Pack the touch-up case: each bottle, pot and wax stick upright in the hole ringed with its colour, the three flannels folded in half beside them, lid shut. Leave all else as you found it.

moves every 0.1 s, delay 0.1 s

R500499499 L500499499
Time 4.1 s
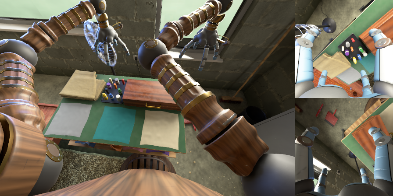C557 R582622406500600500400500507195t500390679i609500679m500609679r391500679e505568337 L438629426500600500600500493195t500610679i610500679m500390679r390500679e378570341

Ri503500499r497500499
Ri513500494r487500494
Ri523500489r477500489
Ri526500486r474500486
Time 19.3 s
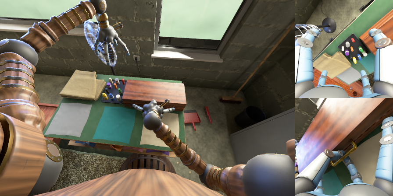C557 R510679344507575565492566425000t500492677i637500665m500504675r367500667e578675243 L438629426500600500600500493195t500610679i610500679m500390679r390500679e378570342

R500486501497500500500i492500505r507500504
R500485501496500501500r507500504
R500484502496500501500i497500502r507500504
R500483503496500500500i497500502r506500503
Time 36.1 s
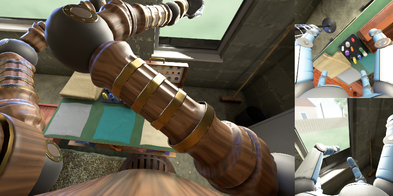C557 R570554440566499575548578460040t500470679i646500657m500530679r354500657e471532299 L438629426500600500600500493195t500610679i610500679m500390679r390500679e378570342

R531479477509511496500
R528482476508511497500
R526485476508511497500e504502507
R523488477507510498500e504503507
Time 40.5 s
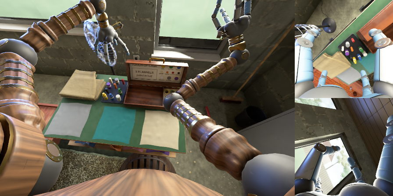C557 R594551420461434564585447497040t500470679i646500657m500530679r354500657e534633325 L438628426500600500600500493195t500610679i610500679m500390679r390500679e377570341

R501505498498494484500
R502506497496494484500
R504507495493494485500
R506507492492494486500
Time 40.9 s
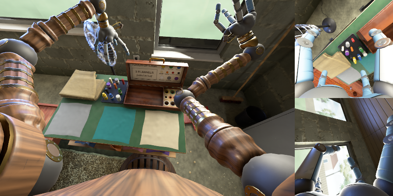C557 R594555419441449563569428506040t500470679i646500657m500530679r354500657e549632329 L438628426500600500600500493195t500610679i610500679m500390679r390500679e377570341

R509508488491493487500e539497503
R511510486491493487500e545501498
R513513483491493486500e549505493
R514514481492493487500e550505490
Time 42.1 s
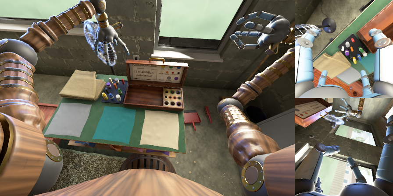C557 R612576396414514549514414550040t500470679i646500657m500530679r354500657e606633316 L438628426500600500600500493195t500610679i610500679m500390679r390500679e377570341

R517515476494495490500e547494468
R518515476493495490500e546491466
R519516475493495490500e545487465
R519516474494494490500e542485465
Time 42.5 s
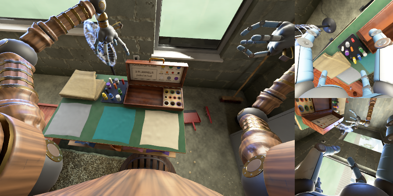C557 R621584385414532540498419559040t500470679i646500657m500530679r354500657e626631301 L438628426500600500600500493195t500610679i610500679m500390679r390500679e377570341

R518516475494494490500e539483465
R518516476493495490500e536480467
R517516476493496490500e532479468
R516515476494496491500e529479470
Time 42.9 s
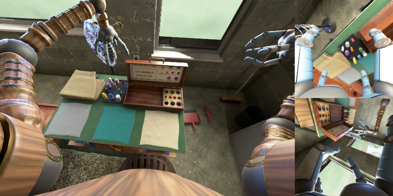C557 R629593374417548529481427566040t500470679i646500657m500530679r354500657e643624285 L438628426500600500600500493195t500610679i610500679m500390679r390500679e377570341

R514512480495496492500e523481476
R508506489e512488488
hold
R497499499
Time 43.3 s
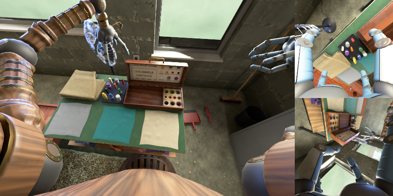C557 R635598367420556523472433569040t500470679i646500657m500530679r354500657e652617275 L438628426500600500600500493195t500610679i610500679m500390679r390500679e377570342

hold
L499499498500501500500t500499501i498500501m500502501r502500501
R499499499 L498499495500503500500t500495501i493500502m500507502r507500502
L497500492500505500500t500497500i497500500m500503500r503500500
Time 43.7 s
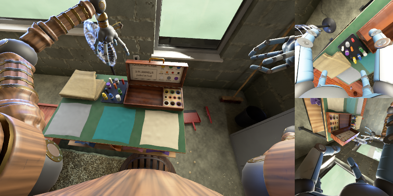C557 R634598367420556523472433569040t500470679i646500657m500530679r354500657e652618274 L438628426500600500600500492195t500609679i609500679m500391679r391500679e377570342

L496500491500506500500t500496501i494500502m500506502r506500502
L496500490500507500500t500502499i503500499m500497499r497500499
L497500489500507499500t500499500i499500500m500501500r501500500
L497500489500508499500t500493501i489500502m500511502r511500502
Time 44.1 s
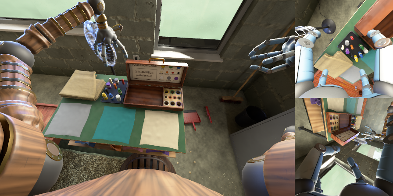C557 R634598367420556523472433569040t500470679i646500657m500530679r354500657e652618275 L437628422500600500598500482192t500606680i605500680m500395680r395500680e374570340

L497500489500508500500t500498500i500500499m500500499r500500499
L496500489500508500500t500497499i499500498m500501498r501500498
L496500489500509500500t500499499i501500498m500499498r499500498
L497500488500510500500t500497499i498500499m500502499r502500499e495499496
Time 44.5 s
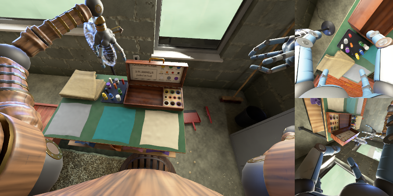C557 R634598367420556523472433569040t500470679i646500657m500530679r354500657e652618275 L436629418500600500595500469184t500602679i602500679m500398680r398500679e370572337

L497500487500510500500t500496500i496500500m500504500r504500500e495499496
L496500487499510500500t500495501i492500502m500508502r508500502e495499496
L497501487499510500500t500501500i500500499m500499500r500500499
L497501487500510500500t500498499i497500499m500503499r503500499
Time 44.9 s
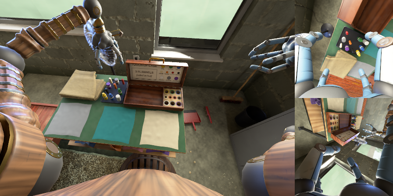C557 R635597367420556523472433569040t500470679i646500657m500530679r354500657e652617275 L435628412500600500589500455173t500597680i596500680m500404680r404500680e367571334

L497501487500511499500t500498499r502500499
L497502487500511499500t500493500i496500500m500506499r504500500
L497502486500511500500t500496500i495500500r505500500
L497501486500512500500t500493500i494500500m500505500r505500500
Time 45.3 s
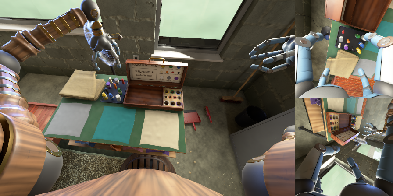C557 R635597367420556523472433569040t500470679i646500657m500530679r354500657e652617275 L434629407500600501580500440166t500593679i594500679m500407679r407500679e363572331

L497502487499512500500t500493500i495500500m500506500r505500500e496499496
L497502487499512500500t500495500i495500500m500506500r505500500
L498502487500512500500t500494500i494500500m500506500r505500500
L498503486500513500500t500493500m500506500r505500500
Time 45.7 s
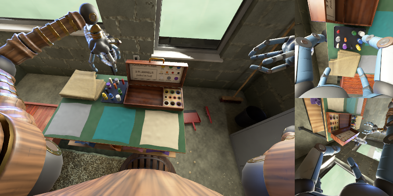C557 R635598367420556523472433569040t500470679i646500657m500530679r354500657e652617275 L433631401500600500567500426153t500586679i587500679m500414679r413500679e360573328

L497502487500513500500t500493500i494500500m500506500r505500500
L498502487500512500500t500493500i494500500m500506500r505500500
L498503488499512500500t500495500i494500500m500506500r505500500
L498503488499513500500t500494500i494500500m500506500r505500500e496499496
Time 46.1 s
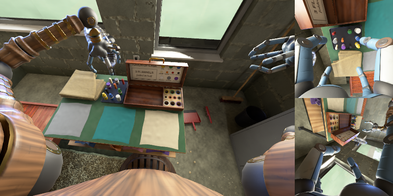C557 R635598367420556523472433569040t500470679i646500657m500530679r354500657e652618275 L433632396500600501551501414137t500578679i580500679m500421679r418500679e357574325

L498503488500513499500i494500500m500506500r505500500
L498503488500513499500t500494500i495500500m500506500r508500500
L498503488500513500500t500497500i495500500m500505500r505500500
L498503489500513500500t500496500i495500500m500505500r508500500
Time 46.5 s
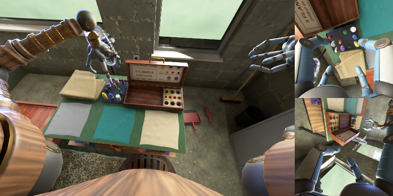C557 R635597368420556523472433569040t500470679i646500657m500530679r354500657e652617275 L433633391500600500532500405124t500571679i574500679m500427679r425500679e355575322

L498504489500513500500t500496500i495500500m500505500r505500500
L499505489500514500500t500495500i495500500m500505500r508500500
L500506490499514500500t500495500i495500500m500505500r505500500e499499499
L501507490499514500500t500495500i492500500m500505500r505500500
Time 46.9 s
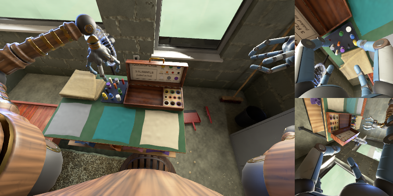C557 R635597368420556523472433569040t500470679i646500657m500530679r354500657e652617275 L433635387500600501511501401114t500566679i568500679m500433679r433500679e353576319

L501508490500514500500t500495500i495500500m500505500r505500500
L501509490500513500500t500495500i495500500m500505500r505500500
L501510490500513500500t500495500i495500500m500505500r505500500
L502511491500513500500t500495500i492500500m500505500r505500500
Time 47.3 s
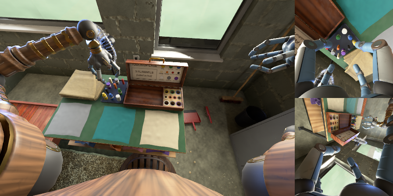C557 R635597368420556523472433569040t500470679i646500657m500530679r354500657e652617275 L433639383500600500490500400102t500560679i562500679m500438679r438500679e352577318

L503511491500513500500t500495500i495500500m500505500r505500500
L503511491500513500500t500495500i495500500m500505500r508500500
L503512491500512500500t500495500i495500500m500505500r505500500
L503512492500512500500t500495500m500505500r505500500e501504500
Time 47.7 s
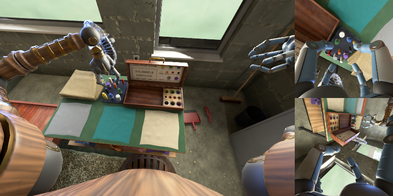C557 R635597368420556523472433569040t500470679i646500657m500530679r354500657e652617275 L435644379500600500470500405090t500554679i556500679m500444679r445500679e351580317

L503512492500512499500t500495500i495500500m500505500r505500500e501502500
L503512492500511499500t500495500i495500500m500505500r505500500
L503512493500511500500t500495500i495500500m500504500r505500500
L504512493500511500500t500495500i495500500m500504500r505500500
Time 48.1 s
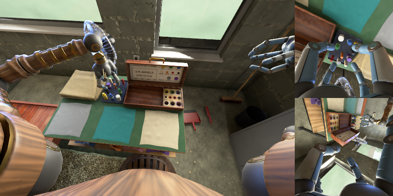C557 R635598368420556523472433569040t500470679i646500657m500530679r354500657e652618275 L437650376500600500453500412078t500548679i550500679m500450679r450500679e351582316

L504512494500511500500t500495500i495500500m500504500r505500500
L504511494500510500500t500495500i495500500m500504500r505500500
L503511494500509500500t500496500i495500500m500504500r505500500
L503511494500509500500t500496500i495500500m500504500r505500500
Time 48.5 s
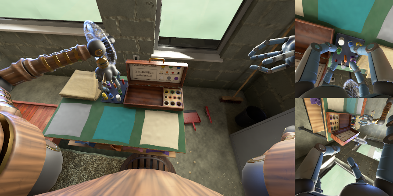C557 R635598368420556523472433569040t500470679i646500657m500530679r354500657e652618275 L439656374500600500439500421067t500542679i544500679m500454679r456500679e352584316

L503510495500509500500t500497500i495500500m500504500r505500500
L503510495500509500500t500496500i495500500m500504500r505500500
L503509496501508499500i496500500m500504500r504500500
L503509496501507499500t500497500i496500500m500504500r504500500
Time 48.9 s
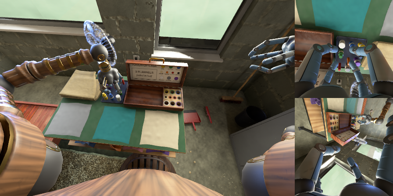C557 R635598368420556523472433569040t500470679i646500657m500530679r354500657e652618275 L441661372500600500429500430058t500537679i538500679m500459679r462500679e353586316

L502508496500506500500m500504500
L502506496500505500500m500504500
L501503498500503500500t500497499i496500499m500503499r504500499
Lt500500501i500500501m500500501r501500500
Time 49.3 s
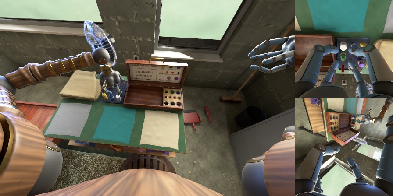C557 R635598368420556523472433569040t500470679i646500657m500530679r354500657e652618275 L442664371500600500423500436052t500535679i535500679m500463679r465500679e353588316

Lt500501500i500500501m500501500
Lt500501500i501500500
Lm500502500
hold
L498500498e500495502
Le499496501
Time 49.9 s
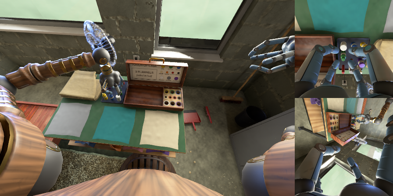C557 R635598368420556523472433569040t500470679i646500657m500530679r354500657e652618275 L442664371500600500423500436050t500535678i535500678m500465679r466500679e353588316

L498499499
hold
hold
L500506499
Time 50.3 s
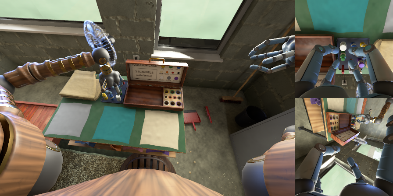C557 R635597368420556523472433569040t500470679i646500657m500530679r354500657e652617275 L442663371500600500423500436050t500535678i535500678m500465679r466500679e353587316

L500513499t500499500i499500500m500501500r501500500
L500517499t500498499i496500498m500505498r504500498
L500519499t500499500i499500500m500502500r501500500
L500521499t500498500i497500499m500504499r503500499
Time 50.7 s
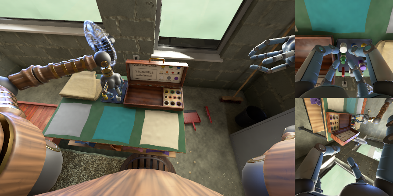C557 R635598368420556523472433569040t500470679i646500657m500530679r354500657e652617275 L442669371500600500423500436046t500533678i533500678m500468678r468500678e353590316

L500522499t500495498i493500497m500507497r507500497
L500521499t500501500i501500500m500501500r499500500
L499520499t500497499i496500499m500505499r505500499
L499517499t500502502i504500503m500496503r496500503e503506501
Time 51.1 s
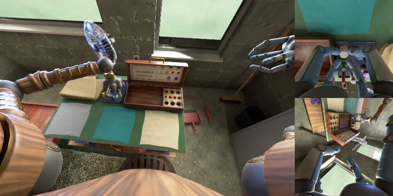C557 R635598368420556523472433569040t500470679i646500657m500530679r354500657e652617275 L443679370500600500423500436040t500531677i530500677m500472677r471500677e355596315

L499514499t500499500i499500500m500501500r501500500
L499507499t500502501i503500501m500496501r496500501
Li501500501r498500501
Lt500501501m500497501
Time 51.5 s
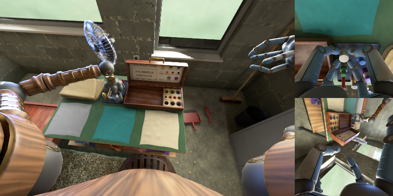C557 R635598368420556523472433569040t500470679i646500657m500530679r354500657e652617275 L443684371500600500423500436042t500532678i531500678m500470678r470500678e355598315

L499500499i501500501
Lt500498500i498500500m500502500r502500500
Lt500495500i495500500m500505500r505500500
Lt500495500r505500500
Lt500495500i495500500m500505500r505500500
Lt500495500i495500500m500505500r506500500
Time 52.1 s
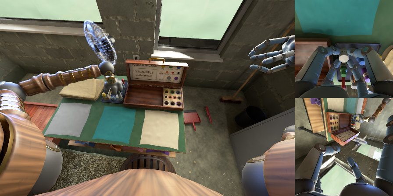C557 R635598368420556523472433569040t500470679i646500657m500530679r354500657e652617275 L443684371500600500423500436035t500528679i528500679m500472679r472500679e355598315

Lt500495500i495500500m500505500r506500500
Lt500495500i495500500m500505500r506500500
Lt500499499i498500499m500502499r502500499
Lt500496498i494500497m500506497r506500497
Lt500493496i490500494m500510494r511500494
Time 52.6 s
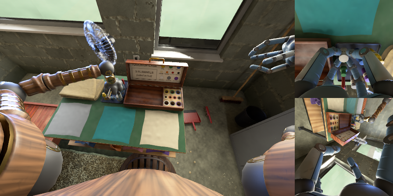C557 R635598368420556523472433569040t500470679i646500657m500530679r354500657e652617275 L443684371500600500423500436029t500524679i524500680m500476680r476500680e355598315

Lt500491496i488500494m500512494r513500493
hold
Lt500492496
hold
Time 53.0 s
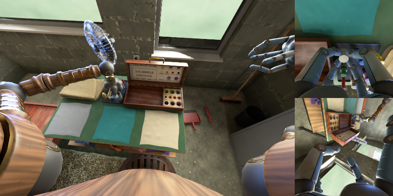C557 R635598368420556523472433569040t500470679i646500657m500530679r354500657e652617275 L443684371500600500423500436026t500523679i523500678m500477679r477500679e355598315

hold
L499490499
L499480499
L499476499
L502475499
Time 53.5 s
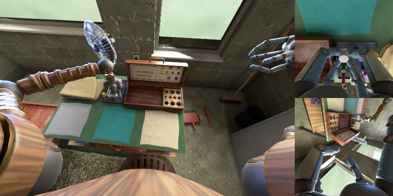C557 R635598368420556523472433569040t500470679i646500657m500530679r354500657e652617275 L443679370500600500423500436026t500523679i523500678m500477679r477500679e355596315

L511475498
L520476496e513489519
L526484496e516493521
L528493495e519499521
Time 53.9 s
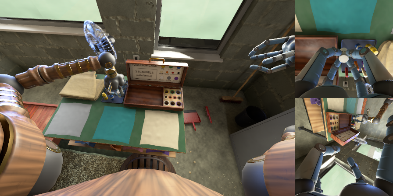C557 R635598368420556523472433569040t500470679i646500657m500530679r354500657e652618275 L450668370500600500423500436026t500523679i523500678m500477679r477500679e357591319

L531498494
L533498494
L536498494500501500500
L538499494
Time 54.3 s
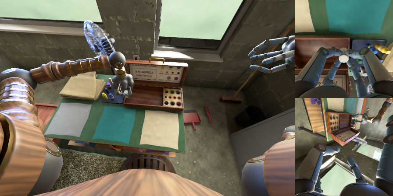C557 R634598368420556523472433569040t500470679i646500657m500530679r354500657e652618275 L464667367500600500423500436026t500523679i523500678m500477679r477500679e365592328

L540499493e533504525
L541499493e535503524
L542499493e537504523
L543499493e539504522
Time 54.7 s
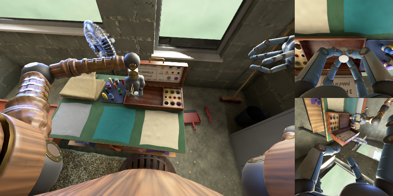C557 R634598368420556523472433569040t500470679i646500657m500530679r354500657e652618275 L482667365499600500422499437026t500523679i523500678m500477679r477500679e379594339

L543499493e539505520
L542499493e540504518
L541499493500500499500e540503516
L540499494e540503514
